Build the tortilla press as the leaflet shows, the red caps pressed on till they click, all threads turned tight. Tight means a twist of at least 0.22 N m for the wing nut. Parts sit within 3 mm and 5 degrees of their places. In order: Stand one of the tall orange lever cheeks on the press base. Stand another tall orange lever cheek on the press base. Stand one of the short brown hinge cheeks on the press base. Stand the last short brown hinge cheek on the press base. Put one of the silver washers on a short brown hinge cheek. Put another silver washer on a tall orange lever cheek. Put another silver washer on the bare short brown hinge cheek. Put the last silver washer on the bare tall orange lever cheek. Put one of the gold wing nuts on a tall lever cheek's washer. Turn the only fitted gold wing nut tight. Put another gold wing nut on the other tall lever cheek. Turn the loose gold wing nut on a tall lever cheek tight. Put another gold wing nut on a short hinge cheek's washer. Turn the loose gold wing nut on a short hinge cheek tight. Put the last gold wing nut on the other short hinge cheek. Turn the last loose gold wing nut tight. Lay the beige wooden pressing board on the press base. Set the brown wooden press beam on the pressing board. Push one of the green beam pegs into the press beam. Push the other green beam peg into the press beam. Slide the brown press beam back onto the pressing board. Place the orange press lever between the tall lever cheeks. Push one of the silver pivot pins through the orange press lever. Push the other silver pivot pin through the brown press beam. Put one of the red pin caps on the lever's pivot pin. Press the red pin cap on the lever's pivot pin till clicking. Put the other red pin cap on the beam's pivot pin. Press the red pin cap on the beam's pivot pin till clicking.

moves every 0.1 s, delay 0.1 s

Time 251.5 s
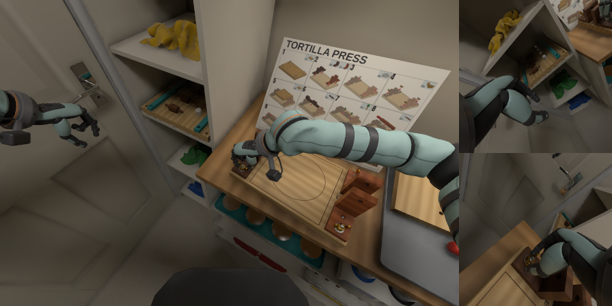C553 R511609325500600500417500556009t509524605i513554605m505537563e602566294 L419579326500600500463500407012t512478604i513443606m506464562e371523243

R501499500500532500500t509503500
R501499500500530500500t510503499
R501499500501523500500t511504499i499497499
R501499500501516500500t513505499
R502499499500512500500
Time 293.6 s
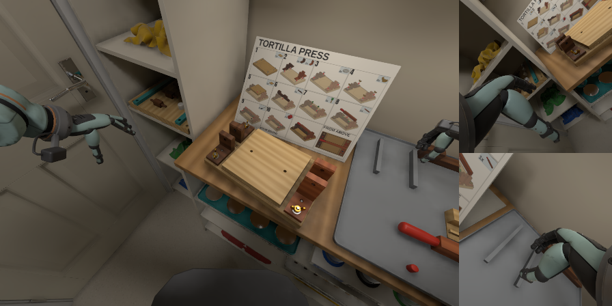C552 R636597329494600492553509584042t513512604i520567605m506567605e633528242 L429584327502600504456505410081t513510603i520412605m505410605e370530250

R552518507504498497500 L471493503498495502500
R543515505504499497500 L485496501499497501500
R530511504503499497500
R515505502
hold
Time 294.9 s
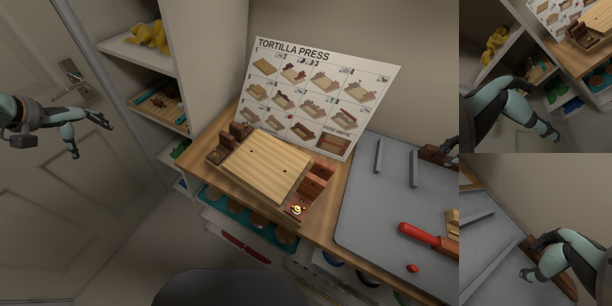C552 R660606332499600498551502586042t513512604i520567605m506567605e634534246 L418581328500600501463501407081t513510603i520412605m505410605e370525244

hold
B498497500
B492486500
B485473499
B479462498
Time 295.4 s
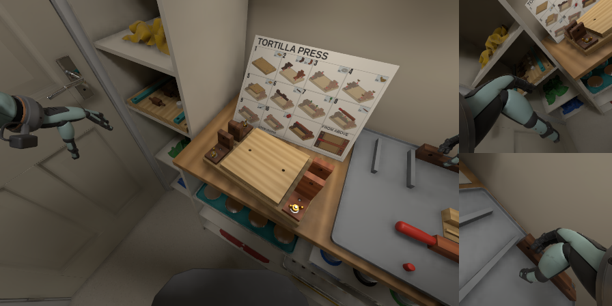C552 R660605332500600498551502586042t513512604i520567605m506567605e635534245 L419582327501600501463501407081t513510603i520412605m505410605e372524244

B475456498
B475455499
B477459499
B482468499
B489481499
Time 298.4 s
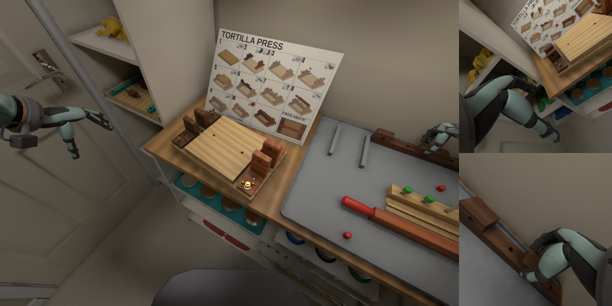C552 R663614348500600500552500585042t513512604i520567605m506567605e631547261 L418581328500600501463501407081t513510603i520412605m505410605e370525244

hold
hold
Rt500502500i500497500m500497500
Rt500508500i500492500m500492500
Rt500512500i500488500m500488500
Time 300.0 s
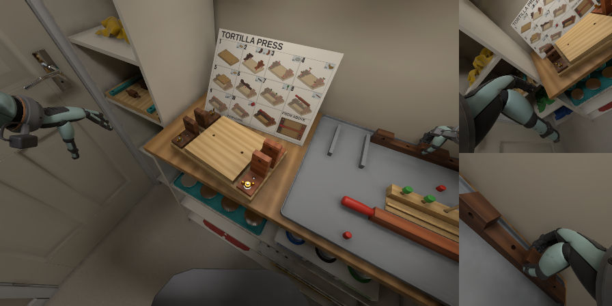C552 R663616348500600500552500585024t513521604i521558605m506558605e631548261 L418581328500600501463501407081t513510603i520412605m505410605e370524244

R500497499
hold
hold
hold
R498484498
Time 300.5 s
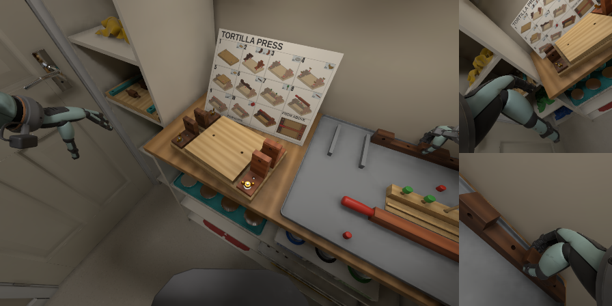C552 R663616348500600500552500585024t513521604i521558605m506558605e631548261 L418581328500600501463501407081t513510603i520412605m505410605e370524244

R495470499
R479464500
R462463500
R452464500500501500500
R448466501
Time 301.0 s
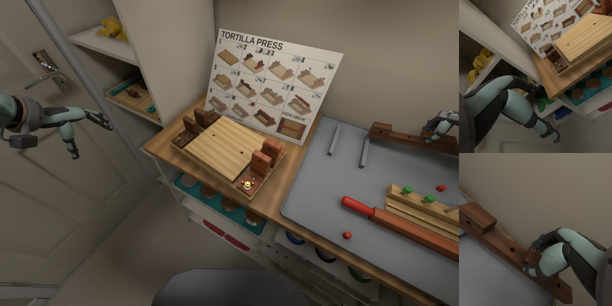C552 R651600349501600500553500585024t512521604i521558605m506558605e632540257 L418581328500600501463501407081t513510603i520412605m505410605e370524244

R446467501500501501500
R446467501500502501500
R446467502
R446468502500501501500e493491515
R444471501500501501500
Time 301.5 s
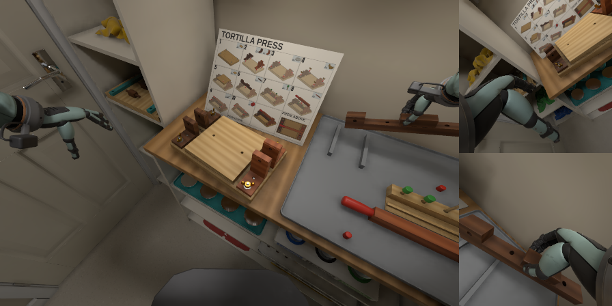C552 R622583350501600500555499584024t512521604i521558605m506558605e631534258 L418581328500600501463501407081t513510603i520412605m505410605e370524244

R442475501499501500500
R441480501499501500500t505529488m498485494
R440485501500501500500
R440491502500501500500
R440495502500502501500
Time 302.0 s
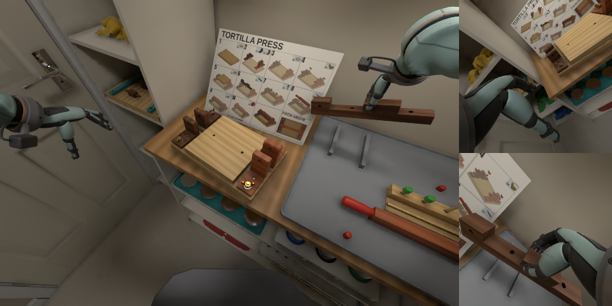C552 R590572351501600500557499582024t513521604i521558605m505558605e625531271 L418581328500600501463501407081t513510603i520412605m505410605e371524244

R439497501
R439499501500501500500
R439501501500501500500
R440502501500501501500
R440504501500501501500
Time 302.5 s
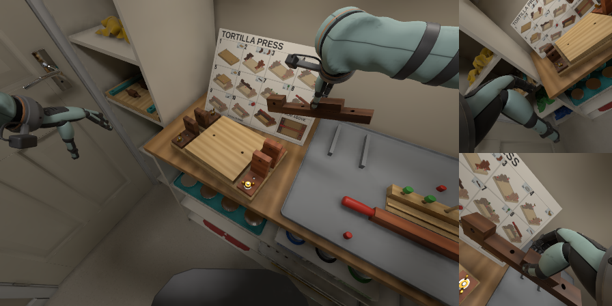C552 R556573353501600500559500581024t514521604i521558605m505558605e607529291 L418581328500600501463501407081t513510603i520412605m505410605e371524244

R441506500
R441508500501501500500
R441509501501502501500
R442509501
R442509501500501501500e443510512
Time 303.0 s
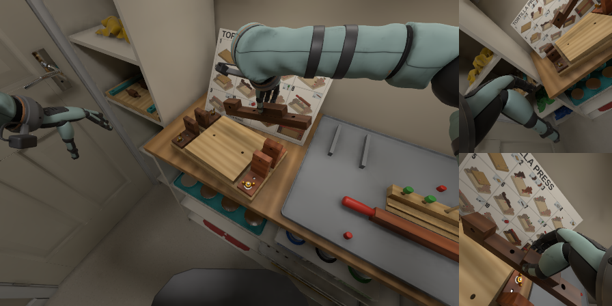C552 R522578354500600500562500579024t514521604i521558605m505558605e580527305 L419581328500600501463501407081t513510603i520412605m505410605e371524244

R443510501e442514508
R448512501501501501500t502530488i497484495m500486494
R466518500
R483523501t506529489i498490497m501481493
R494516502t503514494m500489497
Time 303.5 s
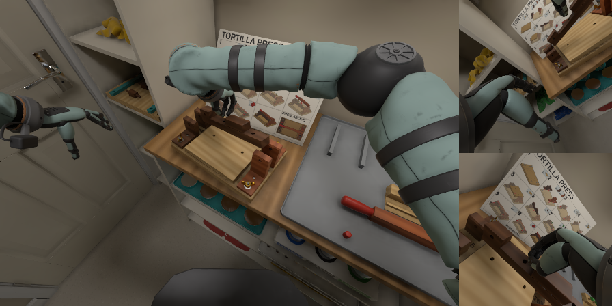C552 R496587356500600500563500578000t513540598i518546602m505548601e551533310 L419581328500600501463501407081t513510603i520412605m505410605e371525245

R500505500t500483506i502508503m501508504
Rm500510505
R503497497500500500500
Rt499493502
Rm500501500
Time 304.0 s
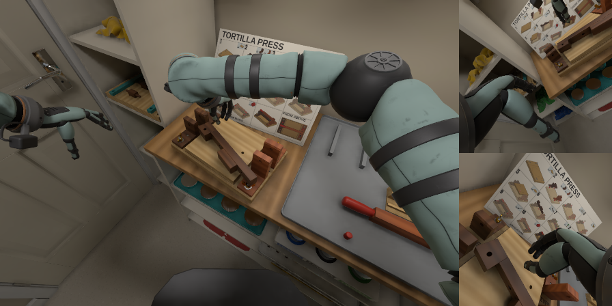C552 R496590355500600500563500578015t513526604i520554605m505554605e550536309 L419581328500600501463501407081t513510603i520412605m505410605e371524244

R501499500
R501499498499498499500t500496500i500504500m500503500
R501499494496493495500t500491500i500509500m500509500
R502499490494487491500t500486500i500514500m500514500
R501500487492481487500t500483500i500517500m500517500
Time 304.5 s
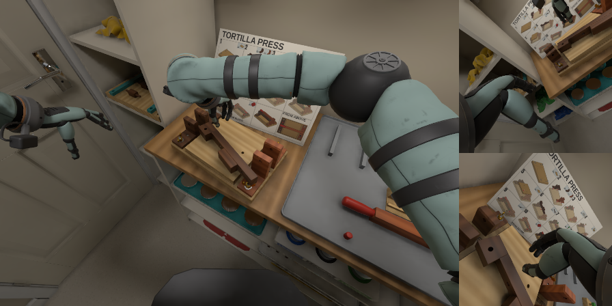C552 R496590354506600496557500582028t512519605i520560605m505560605e550536309 L419581328500600501463501407081t513510603i520412605m505410605e371524244

R501501485491477484500t500481500i500518500m500518500
R501502483492477482500t500481500i500518500m500518500
R501502483494477481500t500484499i500513500m500516500
R501502483496477481500t500490498i500508499
R501502482497477481500i500504499
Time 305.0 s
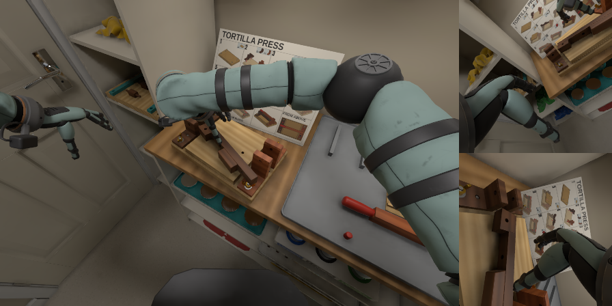C552 R497591345541591492517501599080t512493604i520587605m505587606e548536309 L419582328501600501463501407081t513510603i520412605m505410605e371524244

R502502481499477480500e495506500
R502503481501477480500e496507500
R502503481503477481500
R503502481504477481500
R503503481506477482500
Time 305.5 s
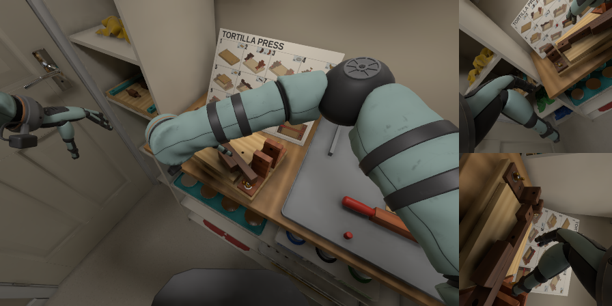C552 R498593336570569520472501596080t512489603i520589604m505590605e545537308 L419581328501600501463501407081t513510603i520412605m505410605e371524244

R503506483507480484500
R502513487505486489500
R501516492503492494500
R502510496
hold
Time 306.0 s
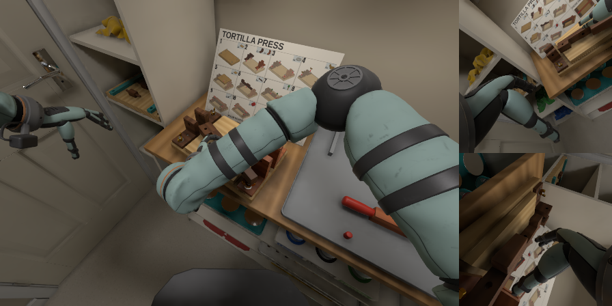C552 R499598331574549546446502584080t512489603i520589604m505590605e543539308 L419581328501600501463501407081t513510603i520412605m505410605e371524244

hold
hold
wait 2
R502499500
hold
hold
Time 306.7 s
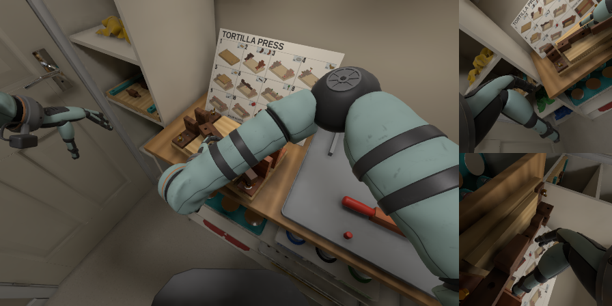C552 R500599331574550546446502584080t512489603i520589604m505590605e543540308 L419581328501600501463501407081t513510603i520412605m505410605e371524244

R501510499e501514501
R501520499e499523500
R501521499
R501517499500499500500
R501510498
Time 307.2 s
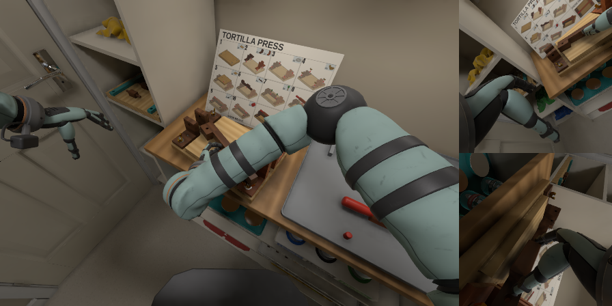C552 R500607331574549546446502584080t512489603i520589604m505590605e543547308 L419582328501600501463501407081t513510603i520412605m505410605e371525244

hold
hold
Rt500508502i500497501m500497500
Rt500513501i500492501m500492500
Rt500515501i500488501m500488500
Rt500499500i500488500m500488500
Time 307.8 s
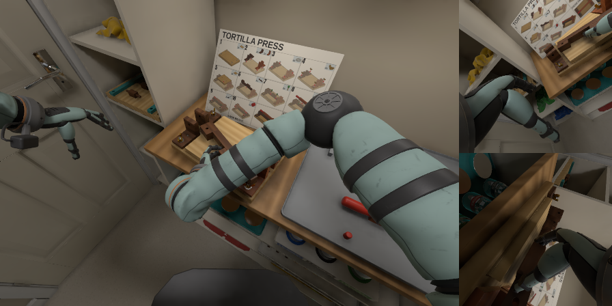C552 R500609331574549546446502584078t512495604i520585605m505587605e543549308 L419582328500600501463501407081t513510603i520412605m505410605e371525244

Rt500505501i499499501m500499500
Rt501521500i499495501m500496500
Rt502536498i499490502m500491500
Rt502536496i499484501m500485499
Ri499481501m500483499
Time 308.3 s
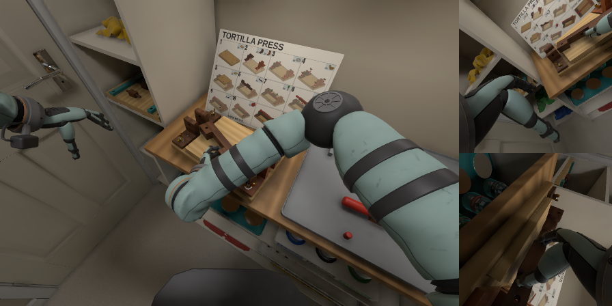C552 R500609331574549546446502584068t513501605i520582606m505582605e543549308 L419582328501600501463501407081t513510603i520412605m505410605e371525244

hold
hold
R503491496
R505483492
R506480491
R505480492500500501500
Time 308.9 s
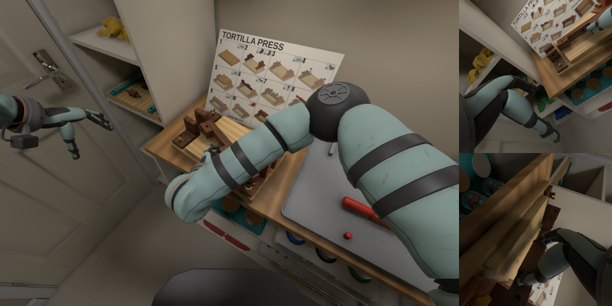C552 R501605329573550546446503584067t513502605i521581606m506581605e543546308 L419582328501600501463501407081t513510603i520412605m505410605e371525244

R502479499498500504500
R498478507495500508500
R495479515493500512500e528510505
R494481520491499514500e529515504
R494482522491498514500
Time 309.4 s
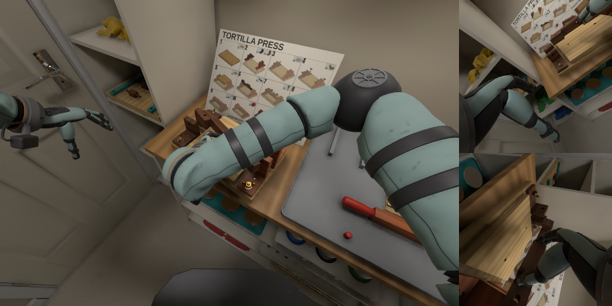C552 R499594333565564541445502583067t513502605i521581606m506581605e552541310 L419582328501600501463501407081t513510603i520412605m505410605e371525244

R494482522491498515500
R497484520489497517500
R500488518488495519500
R505493516487493520500
R509497513486492520500
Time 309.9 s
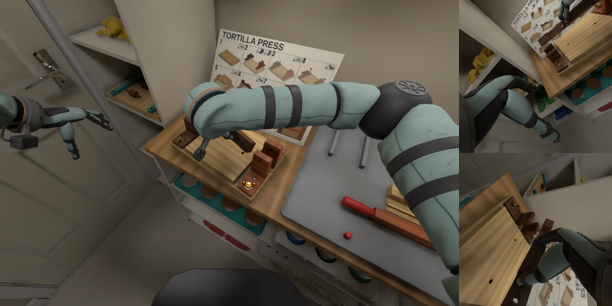C552 R496588344538588527439502579067t513502605i521581606m506581605e567547310 L419582328501600501463501407081t513510603i520412605m505410605e371525244

R509499511486493519500
R508500510486494518500
R508500508485494518500
R507500506484494518500
R507500505484496518500
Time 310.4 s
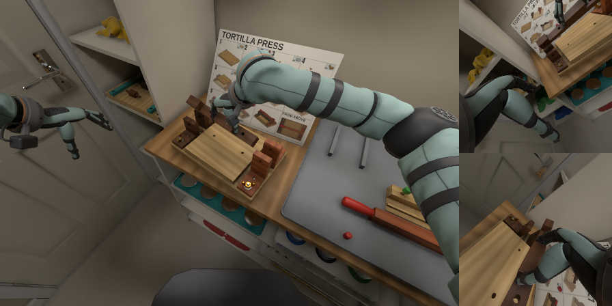C552 R499588350502600502429500570067t513502605i520581606m506581605e582556306 L419582328501600501463501407081t513510603i520412605m505410605e371524244

R506500504483497518500
R506501503483497517500
R505501502484497516500
R504501501486497514500
R503500501489498510500
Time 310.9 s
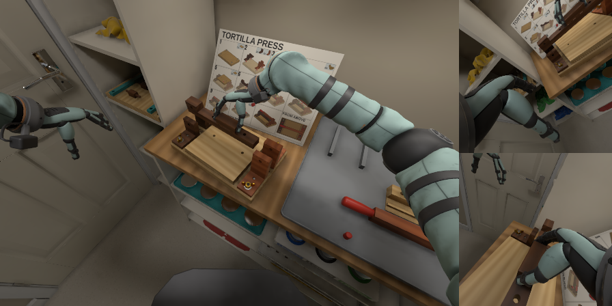C552 R501589351471591470425498566067t513502605i520581606m506581605e586565303 L418582328500600501463501407081t513510603i520412605m505410605e371524244

R502499500495499505500
R501499498499500502500
R501498498
hold
R501498499
R500500499502500499500
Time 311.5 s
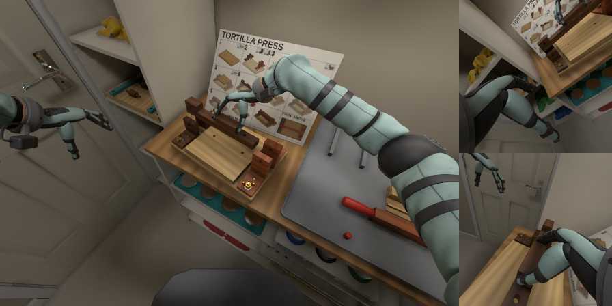C552 R501590351465586463424497565067t513502605i520581606m506581605e586568302 L418582328500600501463501407081t513510603i520412605m505410605e371524244

R500503498503500498500
R500504498
R500504499
R501502499
hold
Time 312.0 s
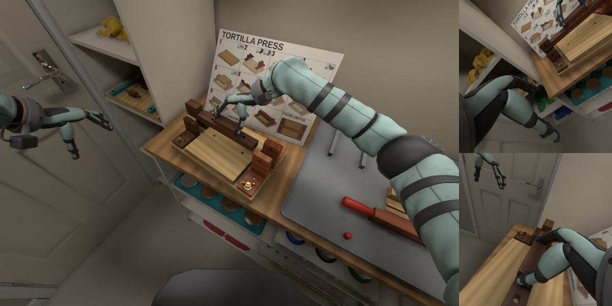C552 R501592351467588465424497565067t513502605i520581606m506581605e586569302 L419582328501600501463501407081t513510603i520412605m505410605e371524244

hold
hold
R501500499
R501503499
R501504498
R501503498
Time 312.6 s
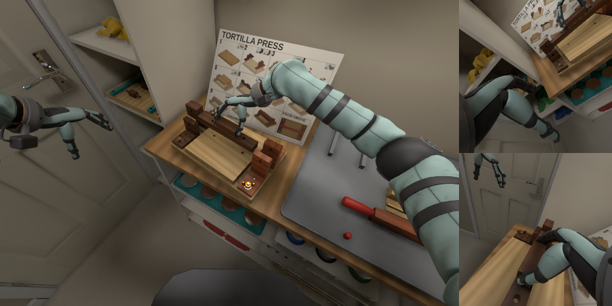C552 R501593351467588465424497565067t513502605i520581606m506581605e586570302 L419582328500600501463501407081t513510603i520412605m505410605e371524244

R501504499
R501504499
R501503499
R501503499
R501503499
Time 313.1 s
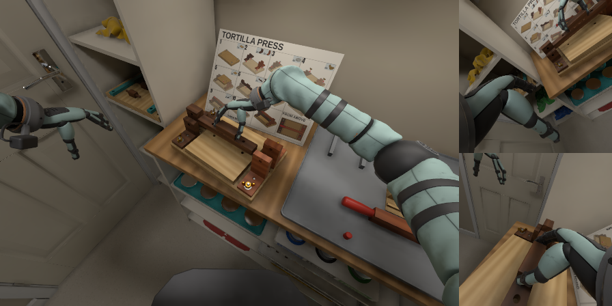C552 R501597351467588465424497565067t513502605i520581606m506581605e585571302 L419582328500600501463501407081t513510603i520412605m505410605e371524244

R501503499
R501504499
R501504499
R501503498
R501503498m499483499
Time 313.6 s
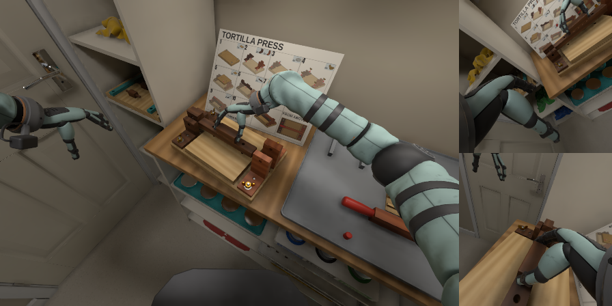C552 R501600351467588465424497565067t513502605i520581606m506581605e585573301 L419582328500600501463501407081t513510603i520412605m505410605e371524244

R501503499
R501503499
R501503499
R501504499
R501504499
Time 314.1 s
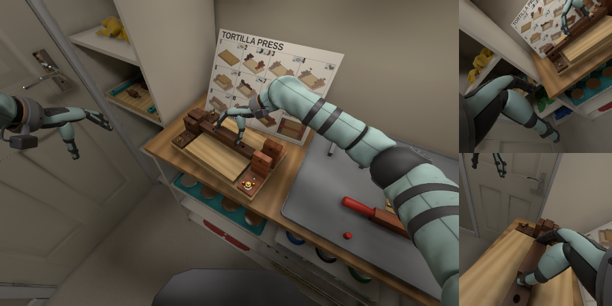C552 R501603351467588465424497565067t513502605i520581606m505581606e585575300 L419582328500600501463501407081t513510603i520412605m505410605e371524244

R501503499
hold
hold
R501500498t502526498i500486501m499487499
Rt500509500i500495501m500496500
Rt500499500i500501500m500501500
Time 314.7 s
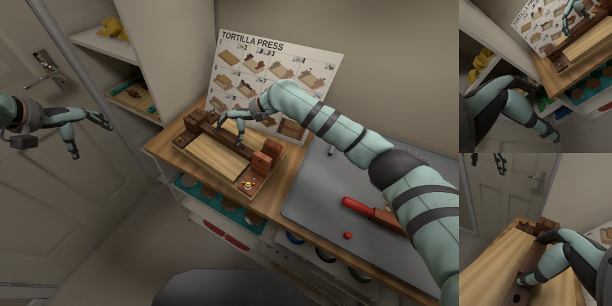C552 R501605351467588466424497565069t513501605i520582605m505582605e585576300 L418582328500600501463501407081t513510603i520412605m505410605e371524244

R501499499t500499500i500501500m500501500
Rt500499500i500501500m500502500
Rt500498500i500502500m500502500
Rt500494499i500504499m500505500
Rt500493499i500505499m500506500
Ri500503500m500506500
Ri499500500m500504500
hold
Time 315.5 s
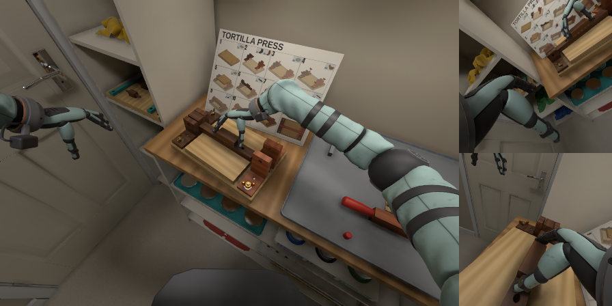C552 R501605351467588465424497565080t513492604i520588604m506590605e584576300 L419582328500600501463501407081t513510603i520412605m505410605e371524244

hold
R501496499m500498500
R501485499
R503473498500501500500t500506501i501495501m500496500
R516468493501506499500t500512501i501489501m500492500
R530467488502512497500t500515501i500486501m500488500
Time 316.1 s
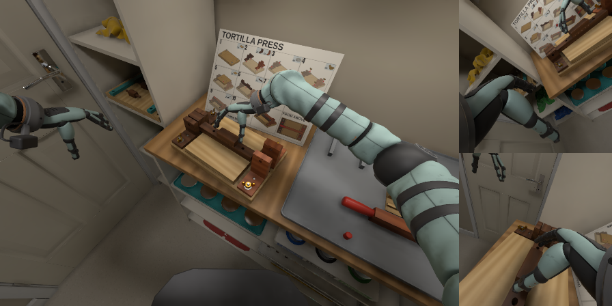C552 R502597351467588466425497566079t513494604i520585605m505588605e586573301 L419582328501600501463501407081t513510603i520412605m505410605e371524244

R544473483503517496500t500512500i500489500m500488500
R554481480504521495500t500511500i500490500m500488500
R558488479503523494500t500513500i500490500m500488500
R558493479502523493500t500507500i500489500m500488500
R558496479501523493500t500505500i500495500m500490500
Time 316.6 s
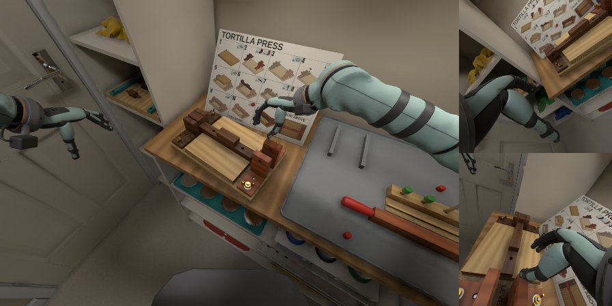C552 R528586342466593485455497589041t513514605i520566606m505569605e611561288 L418582328501600501463501407081t513510603i520412605m505410605e371524244

R558498479500523493500t500503500i500496500m500495500
R558499479500523493500t500503499i500497499e530476456
R558499479500523493500t501513497i499492498m500495498
R559500480499523492500t500501500i500499500m500499500
R559500480498523492500
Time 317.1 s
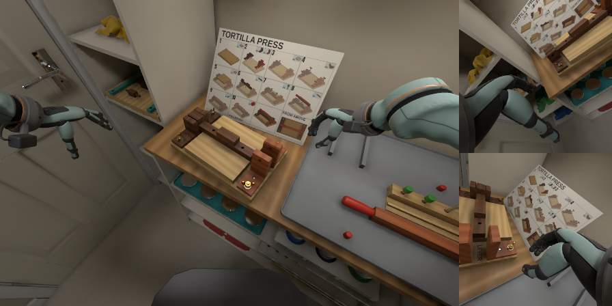C552 R560585331475597500497499600023t513523603i520557605m505560605e630546264 L418581328501600501463501407081t513510603i520412605m505410605e371524244

R558503480498524493500
R557507480497524493500i500502500
R557510480496523493500
R557513481496523493500t500499500
R557515481496524493500
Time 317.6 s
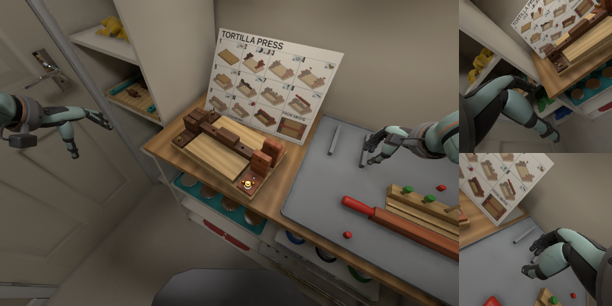C552 R592590320488599503541502591029t513519605i520561605m505561605e633527242 L418581328500600501463501407081t513510603i520412605m505410605e371524244

R556517481495524493500
R555518482494523494500
R552518483495522495500
R537521487496515496500
R520522492498508498500
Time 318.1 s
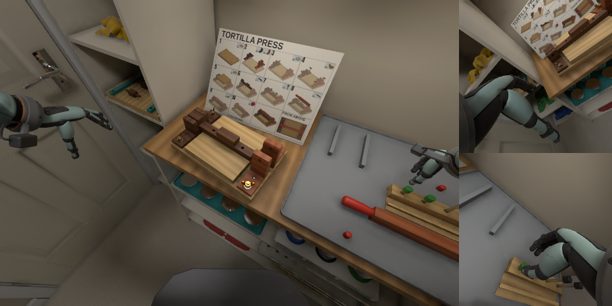C552 R621600311498600497575503567030t512518605i520561605m505561605e631520235 L418581328500600501463501407081t513510603i520412605m505410605e371525244

R508514496499504499500
hold
hold
hold
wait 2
R499499499
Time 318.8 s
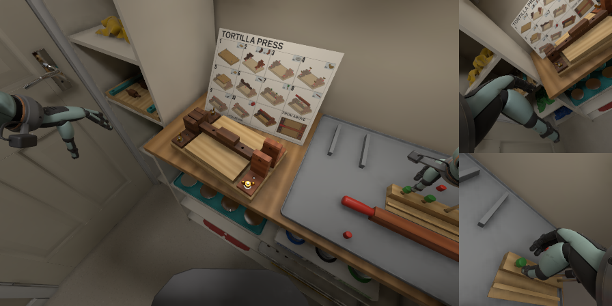C552 R624605310499600496578503563030t512518605i520561605m505561605e632523237 L418581328500600501463501407081t513510603i520412605m505410605e371524244

hold
hold
hold
R500507499502500500500
R500515498504500499500
R500515498503500499500
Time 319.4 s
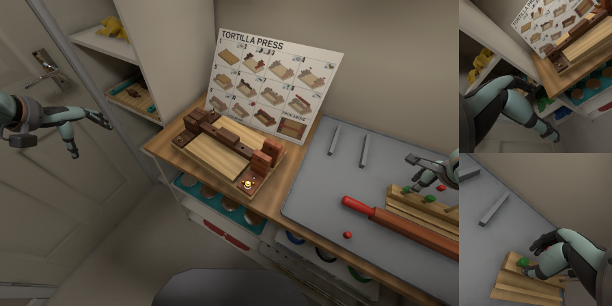C552 R624608310499600498578502563030t512518605i520561605m505561605e632524237 L418581328500600501463501407081t513510603i520412605m505410605e371524244

R500511499
R499506499
hold
hold
Rt500503500i500497500m500497500
Rt500509500i500492500m500491500
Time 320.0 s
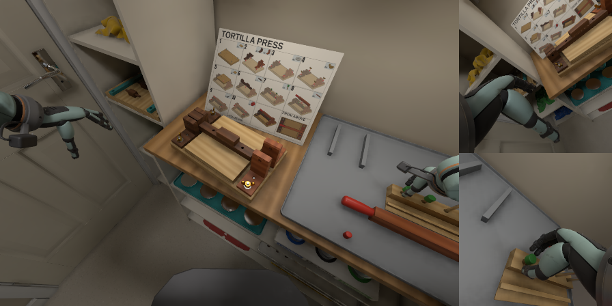C552 R624612310500600499578500563030t512518605i520561605m505561605e633528238 L418581328500600501463501407081t513510603i520412605m505410605e371524244

Rt500502500i500498500m500498500
Rt501507498i500497499m500497498
Rt500503500i500496500m500496500
hold
Rt500502501
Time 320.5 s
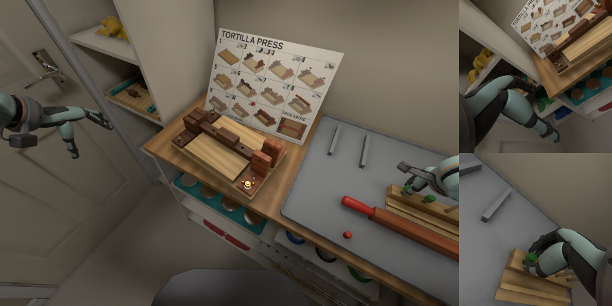C552 R624612310500600499578500563015t513526604i520554605m505554605e633527238 L418581328500600501463501407081t513510603i520412605m505410605e371524244

Rt500501500i500499500m500499500
Rt501507498i500497499m500497498
Rt501513496i499494498m500495497
Rt501515495i499493498m499494497
hold
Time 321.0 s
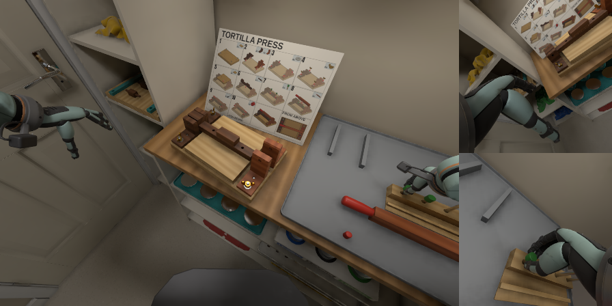C552 R624612310500600499578500563011t513528604i520552605m506551604e633527238 L418581328500600501463501407081t513510603i520412605m505410605e371524244

Rt501514495i499491497m500493498
Ri498491497
hold
R500496499
R500485499
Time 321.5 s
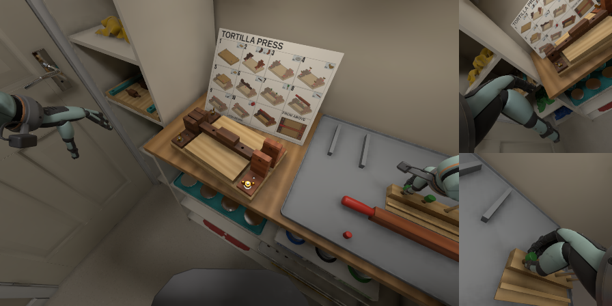C552 R624612310500600499578500563010t513528604i520552605m506550605e633527238 L418581328500600501463501407081t513510603i520412605m505410605e371524244

R498473500501499500500
R485467504500498500500
R471466510500497500500
R459470515500496500500
R450474519500495500500
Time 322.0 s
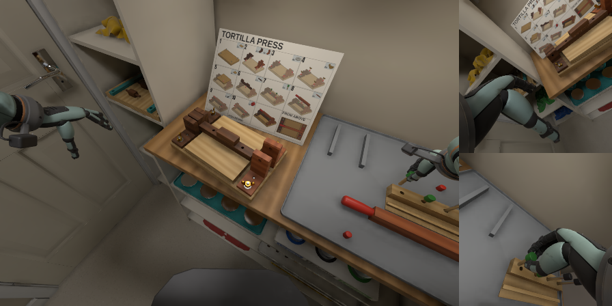C552 R615597313500600500576500565010t513528604i520552605m506550605e632523237 L418581328500600501463501407081t513510603i520412605m505410605e371525245

R447476520500494501500e504536539
R446477520500494501500
R446479520500494500500
R445481520500494500500
R444483520500494500500
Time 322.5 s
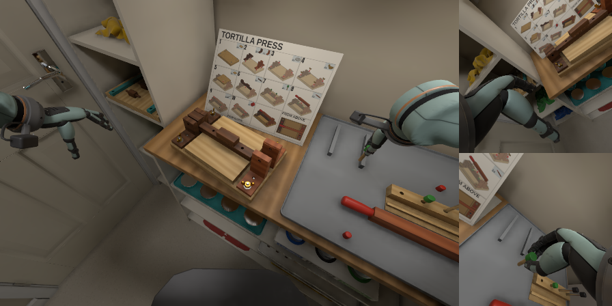C552 R585585325499600500568501573010t513528604i520552605m506550605e631541260 L418581328500600501463501407081t513510603i520412605m505410605e370525245

R444487520500494499500
R443492520501494500500
R443495520501494501500e460494544
R444498520501494500500e455492540
R444500521501494500500e454494535
